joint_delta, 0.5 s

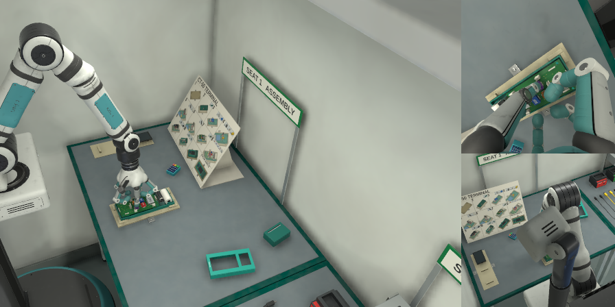R joints 4 26 132 -27 25 -69, 437 -73 56, -1 -19 -98, -1 98 -19, 24, tips 0 -6 150, 26 -8 109, 16 22 109, -16 22 109, -26 -8 108. Torso joints 697. Base. Camera 182 -1125 1182, 40 66 -64, 88 -46 7

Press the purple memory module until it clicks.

R419531496272572787496t500506497i500500500m500500500r500500500l500500500 B500500500
